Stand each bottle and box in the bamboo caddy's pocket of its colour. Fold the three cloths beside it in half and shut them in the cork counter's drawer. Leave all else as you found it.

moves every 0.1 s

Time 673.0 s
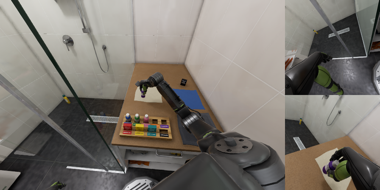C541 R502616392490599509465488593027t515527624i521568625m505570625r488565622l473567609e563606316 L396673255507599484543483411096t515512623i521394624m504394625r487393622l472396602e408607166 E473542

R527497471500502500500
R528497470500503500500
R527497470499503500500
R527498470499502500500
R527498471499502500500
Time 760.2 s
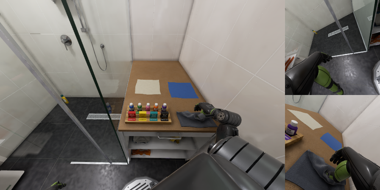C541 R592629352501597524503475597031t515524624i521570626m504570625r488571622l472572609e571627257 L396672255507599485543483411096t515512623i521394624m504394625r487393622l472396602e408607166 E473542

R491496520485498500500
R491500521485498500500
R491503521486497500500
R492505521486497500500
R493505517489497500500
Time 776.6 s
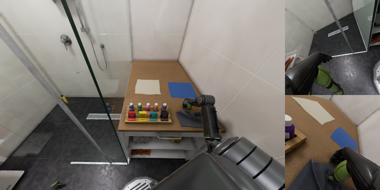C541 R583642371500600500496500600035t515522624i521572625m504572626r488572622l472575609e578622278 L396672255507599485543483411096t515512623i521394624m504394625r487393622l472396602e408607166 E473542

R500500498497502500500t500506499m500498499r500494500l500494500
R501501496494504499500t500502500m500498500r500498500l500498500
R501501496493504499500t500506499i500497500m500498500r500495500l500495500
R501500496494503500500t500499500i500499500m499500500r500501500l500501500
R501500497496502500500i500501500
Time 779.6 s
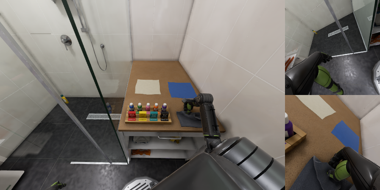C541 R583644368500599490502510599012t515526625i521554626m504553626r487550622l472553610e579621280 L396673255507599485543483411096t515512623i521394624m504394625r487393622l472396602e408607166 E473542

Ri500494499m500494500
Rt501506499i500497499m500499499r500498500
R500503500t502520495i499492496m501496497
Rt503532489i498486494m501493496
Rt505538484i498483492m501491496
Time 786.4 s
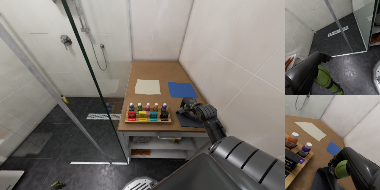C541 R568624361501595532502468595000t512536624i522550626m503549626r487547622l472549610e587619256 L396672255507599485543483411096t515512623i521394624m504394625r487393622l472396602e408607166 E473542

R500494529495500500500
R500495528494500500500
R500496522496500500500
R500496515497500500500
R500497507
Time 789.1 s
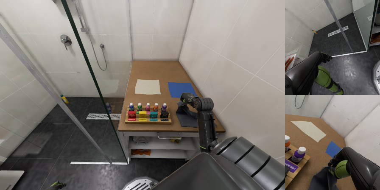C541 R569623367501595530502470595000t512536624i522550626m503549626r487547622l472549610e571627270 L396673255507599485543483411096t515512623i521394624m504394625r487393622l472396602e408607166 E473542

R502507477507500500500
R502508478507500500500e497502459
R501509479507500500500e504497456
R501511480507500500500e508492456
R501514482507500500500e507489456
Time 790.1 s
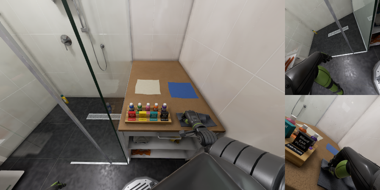C541 R569637347502584555502445584000t512537624i522550626m503549626r487547622l472549610e572619227 L396672255507599485543483411096t515512623i521394624m504394625r487393622l472396602e408607167 E473542

R500513489506500500500
R500509493504500500500
R500505497
R500502500
hold
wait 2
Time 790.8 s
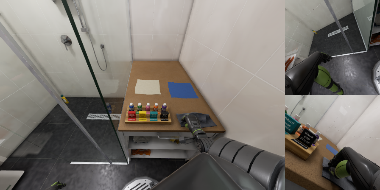C541 R570641344502581559502441581000t512537624i522550626m503549626r487547622l472549610e570617221 L396673255507599485543483411096t515512623i521394624m504394625r487393622l472396602e408607167 E473542

hold
hold
R500500502
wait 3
R500501500t507529486i497482491m502491494r500502500l500502500
R500501498t505514495i498495497m501502498r500507500l499507501
R500502497t504497500i499511500m501513499r499517500l499516500
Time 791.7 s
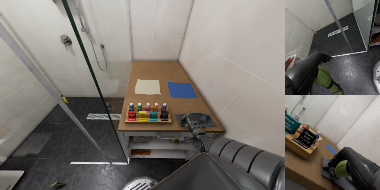C541 R570641344502581559502441581000t511537623i522551626m503551626r487549622l472551610e570616221 L396673255507599485543483411096t515512623i521394624m504394625r487393622l472396602e408607167 E473542

R499501498t504490501i499516500m500518501r500514500l500517500
R500501498t504487501i500515499m501514499r501508499
R500501498t501491501m501506500r501507500l501506499
Rt500497500i500502500r500505500
Rm500499500
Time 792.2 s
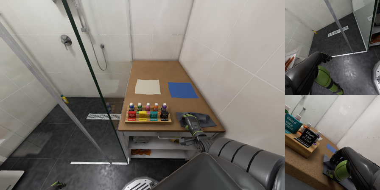C541 R570642342502581559501441581026t515527624i521568625m504568626r488566621l472569609e570615219 L396673255507599485543483411096t515512623i521394624m504394625r487393622l472396602e408607167 E473542

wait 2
Rt499499501
R500497501
R501492500498500500500
R501487499496500501500
R501482499494499501500
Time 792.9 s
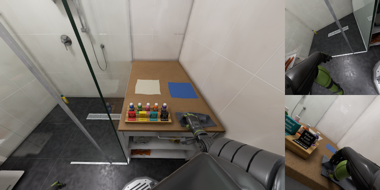C541 R570638342501582557502443582026t515526625i521567625m504567625r487567621l472569609e571615219 L396673255507599485543483411096t515512623i521394624m504394625r487393622l472396602e408607167 E473542

R501481499494499500500
R500485499495500500500
R500491499497500500500
R500496500
hold
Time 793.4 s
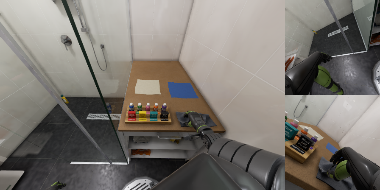C541 R570632340500586550501450586026t515526625i521567625m504567625r487567621l472569609e576614221 L396673255507599485543483411096t515512623i521394624m504394625r487393622l472396602e408607167 E473542

hold
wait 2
R500500502499501500500
R503501505499501499500
R508502509498501496500e499507511
R514503513496502494500e497512518
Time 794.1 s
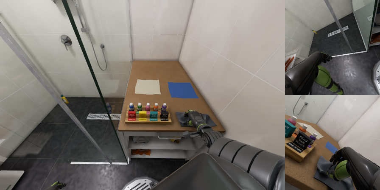C541 R573633343505588548501452588026t515526625i521567625m504567625r487567621l472569609e575615223 L396673255507599485543483411096t515512623i521394624m504394625r487393622l472396602e408607167 E473542

R519503517495503493500e496515525
R523502521493504492500e496516532
R527500522492505491500e495517539
R530498522491506491500e493517543
R531496521489506493500e492515548
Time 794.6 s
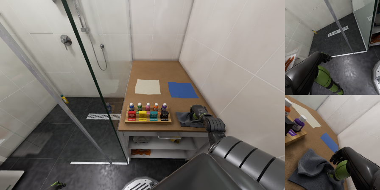C541 R588633353521592533503465594026t515526625i521567625m504567625r487567621l472569609e573624242 L396672255507599485543483411096t515512623i521394624m504394625r487393622l472396602e408607166 E473542

R531493519488506495500e491511552
R529492516488506497500e491508553
R525490512488505499500e491504553
R521488508488504502500e491499552
R517487505488503504500e492495549
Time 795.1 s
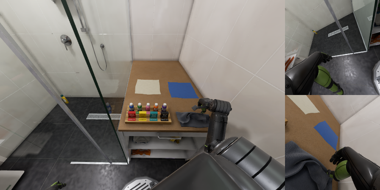C541 R602628358523597509511488599026t514526625i521567625m504567625r487567621l472569609e569628270 L396672255507599485543483411096t515512623i521394624m504394625r487393622l472396602e408607166 E473542

R511489503490501506500e493493543
R507490501491500507500e494492536
R504490500493500507500e496491531
R502491499495499505500e497492523
R501493499497499504500e498494516
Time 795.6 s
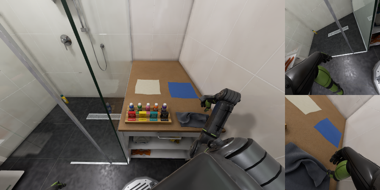C541 R605624358512599497511502599026t515526625i521567625m504567625r487567621l472569609e566623289 L396672255507599485543483411096t515512623i521394624m504394625r487393622l472396602e408607166 E473542

R500496499498499502500e499496509
R499498500499500501500
hold
R500499500
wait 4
R499499499
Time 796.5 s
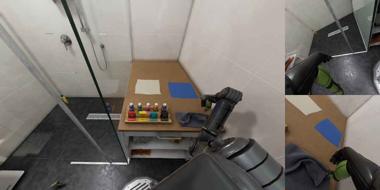C541 R605623357510599495511504599026t515526625i521567625m504567625r487567621l472569609e566622291 L396673255507599485543483411096t515512623i521394624m504394625r487393622l472396602e408607166 E473542

hold
R500499499
hold
Rl500501500
R500502498499500500500t500496500i500504500m500504500r500504500l500504500
R502506494497500501500
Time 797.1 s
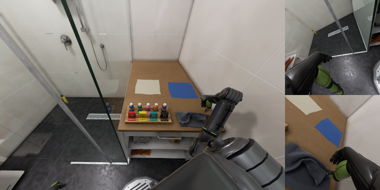C541 R605624356510599494511505599030t514524625i521569625m504569625r487569621l472572609e566623291 L396673255507599485543483411096t515512623i521394624m504394625r487393622l472396602e408607166 E473542

R504510490494500503500
R506513487493500504500
R507516485492500503500
R507517485491501503500
R505518488493501503500
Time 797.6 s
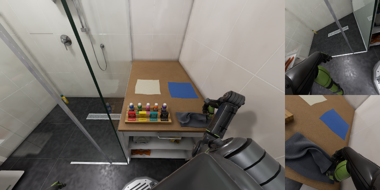C541 R608632349503598480511519598034t514522625i521571625m504571625r487571621l472573609e569623288 L396673255507599485543483411096t515512623i521394624m504394625r487393622l472396602e408607166 E473542

R503520492496500502500
R501519495497500501500
R500513498
R499508500500500500500
hold
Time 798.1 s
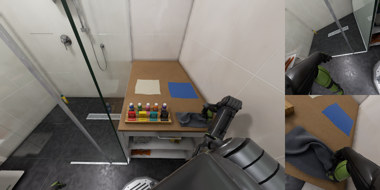C541 R609640347501597477510523597034t514522625i521571625m504571625r487571621l472573609e568624285 L396673255507599485543483411096t515512623i521394624m504394625r487393622l472396602e408607166 E473542

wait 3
R500500500
hold
R499501500
R499501500
hold
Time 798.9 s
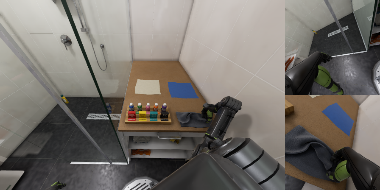C541 R609641347501597477510523597034t514522625i521571625m504571625r487571621l472573609e567625284 L396673255507599485543483411096t515512623i521394624m504394625r487393622l472396602e408607166 E473542

R500501500
hold
hold
hold
R500500501
R500500504
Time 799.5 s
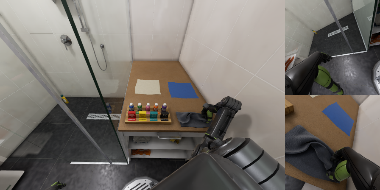C541 R609641347501597477510523597033t514522625i521570625m504571625r487571621l472573609e567625284 L396673255507599485543483411096t515512623i521394624m504394625r487393622l472396602e408607166 E473542

R500500506
R500500506i501502501
R500500506
R499500506m500501500
R499500506
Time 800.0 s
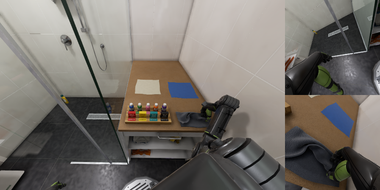C541 R609641350501597477510523597033t514522625i521570626m504570625r487571621l472573609e568624286 L396673255507599485543483411096t515512623i521394624m504394625r487393622l472396602e408607166 E473542

R500500507i500503500m500502500
R500500507
R500501506
R500501506i500503500
R500500506
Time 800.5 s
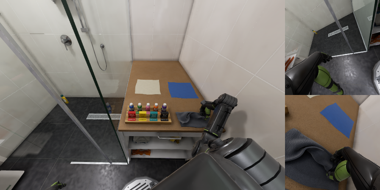C541 R609642353501597477510523597033t514522625i521569625m504571625r487571621l472573609e569623288 L396673255507599485543483411096t515512623i521394624m504394625r487393622l472396602e408607166 E473542

R500500506i500504501
R500500506i500504501m501502501
R499500507
R499501507
R500501506m500501501
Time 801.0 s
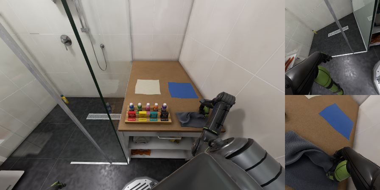C541 R609642357501597477510523597034t514522625i521571625m505571625r487571621l472573609e569622291 L396673255507599485543483411096t515512623i521394624m504394625r487393622l472396602e408607166 E473542

R500500506
hold
R500500502m499501500
hold
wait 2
R500500502i500501500
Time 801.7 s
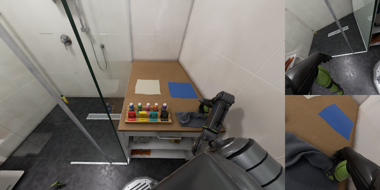C541 R609642358501597477510522597035t514522625i521572626m504571625r487571621l472573609e569621292 L396673255507599485543483411096t515512623i521394624m504394625r487393622l472396602e408607166 E473542

R500500504
R499500505
R499501506
R499500506i500500499
R499500505
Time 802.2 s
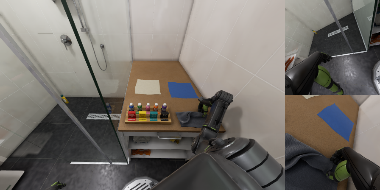C541 R609642361501597477510523597035t514522625i521572625m504572625r487571621l472573609e569620293 L396673255507599485543483411096t515512623i521394624m504394625r487393622l472396602e408607166 E473542

R499500505m500499500
R499500506i500499501
R499500506
R499500506t501501499
R499500506
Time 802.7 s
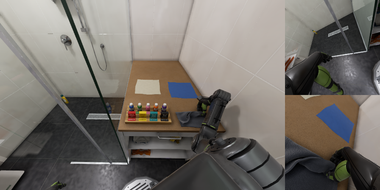C541 R609643364501597477510523597034t514522625i521571626m504571625r487571621l472573609e570619295 L396673255507599485543483411096t515512623i521394624m504394625r487393622l472396602e408607166 E473542

R499500505
R499501505
R499501506
R499500506
R499500505
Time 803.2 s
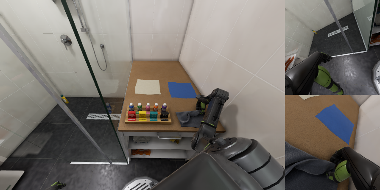C541 R608643367501597477510523597034t515522624i521571626m504571625r487571621l472573609e570618297 L396673255507599485543483411096t515512623i521394624m504394625r487393622l472396602e408607166 E473542

R499501505
R499501505
R500500504
R500500502t501502500
Ri500502500
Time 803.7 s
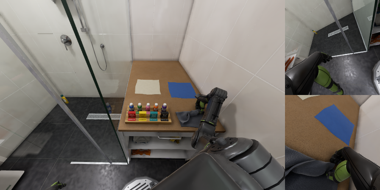C541 R608644369501597477510523597033t515522624i521569625m504571625r487571621l472573609e570617299 L396673255507599485543483411096t515512623i521394624m504394625r487393622l472396602e408607166 E473542

hold
Ri500499500m500498500r500499500l500498500
R500499501501500500500t500505500i500496500m500495500r500495500l500495500
R500499502502500500500m500495500l500495500
R500498502502500500500i500495500m500495500r500495500l500495500
R501498501502500500500t500505500i500495500m500495500r500495500l500495500
R501498502503500500500t500505500i500495500m500495500r500495500l501495500
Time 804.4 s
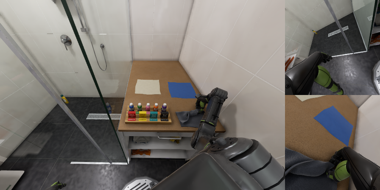C541 R609643370501598480510520597024t516525625i521564625m504564626r487565621l472566609e570617298 L396673255507599485543483411096t515512623i521394624m504394625r487393622l472396602e408607166 E473542

R501498502t499506500i500495500m500494500r500495500l501495500
R500498502502500500500t499506500i500495500m500494500r500495500l500495500
R500498502503500501500t500507500i500495500m500494500r500495500l500496500
R500498502503500501500t500507500i500495500m500494500r500495500l500496500
R501498501502500500500t501508499i500495500m500494499r500495500l500496500
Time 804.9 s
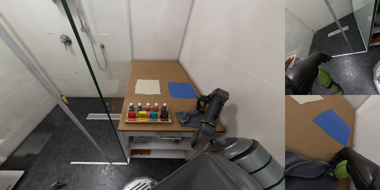C541 R609642371500599485510515598009t515532625i521556626m504555626r487557622l472559609e569618298 L396673255507599485543483411096t515512623i521394624m504394625r487393622l472396602e408607166 E473542

R501498501t500508499i500494500m500494499r500495500l500495500
R500499501501500500500t500508499i500494499m500494499r500495500l500495500
Rt500507499i500493498m500495500r500495500l500495500
Rt500504499i500496499m500499500r500495500l500495500
Rt502518494i499489496m501496497
